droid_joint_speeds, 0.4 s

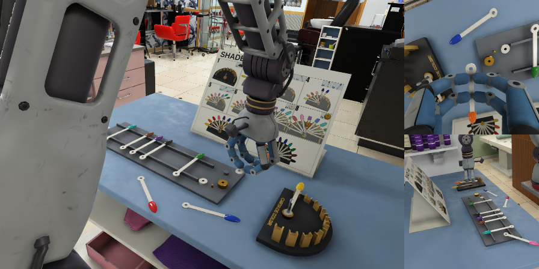R joints 7 19 116 1 45 -81, 766 -53 79, 0 1 -100, 28 96 1, 4, tips 18 -10 130, 18 10 130, -18 10 130, -18 -10 130. Torso joints 361. Base. Camera 267 -215 437, 76 45 -48, 54 -84 6

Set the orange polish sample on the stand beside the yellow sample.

[0.46, 0.12, -0.19, 0.00, 0.07, -0.32, 1.00, 0.000, 0.000, 0.000, 0.000, -0.002, -0.002, 0.000, 0.000, 0.000, 0.000, 0.000, 0.000, 0.000, 0.000, 0.000, 0.000]
